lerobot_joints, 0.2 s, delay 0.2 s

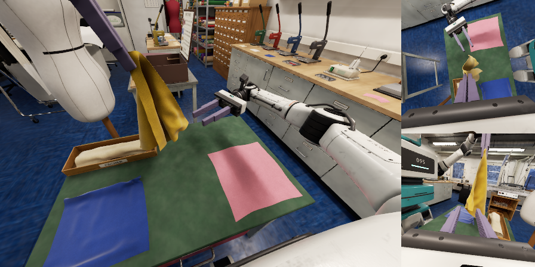R joints 73 35 -75 45 -20 101 -97, 515 -138 1016, -33 94 -9, 94 34 0, 46. L joints 133 18 -100 67 -49 90 141, 497 31 1212, 15 -30 -94, -99 0 -15, 2. Torso joints 324. Base. Head -17 43. Camera 149 -25 1298, 70 -22 -68, -30 -95 0
{"right_j1.pos": 73.0, "right_j2.pos": 35.3, "right_j3.pos": -74.8, "right_j4.pos": 44.9, "right_j5.pos": -19.6, "right_j6.pos": 100.5, "right_j7.pos": -97.4, "right_grip.pos": 36, "left_j1.pos": 132.6, "left_j2.pos": 18.2, "left_j3.pos": -100.1, "left_j4.pos": 67.5, "left_j5.pos": -49.4, "left_j6.pos": 89.6, "left_j7.pos": 140.9, "left_grip.pos": 1, "t1.pos": 323.8, "forward.pos": 0.0, "left.pos": 0.0, "turn_left.pos": 0.0, "pan.pos": -17.3, "tilt.pos": 43.1}

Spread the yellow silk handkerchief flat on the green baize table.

{"right_j1.pos": 73.2, "right_j2.pos": 35.7, "right_j3.pos": -77.1, "right_j4.pos": 48.9, "right_j5.pos": -18.1, "right_j6.pos": 96.5, "right_j7.pos": -97.5, "right_grip.pos": 36, "left_j1.pos": 132.6, "left_j2.pos": 18.3, "left_j3.pos": -100.1, "left_j4.pos": 67.6, "left_j5.pos": -49.4, "left_j6.pos": 89.5, "left_j7.pos": 140.8, "left_grip.pos": 0, "t1.pos": 324.1, "forward.pos": 0.0, "left.pos": 0.0, "turn_left.pos": 0.0, "pan.pos": -17.3, "tilt.pos": 43.1}
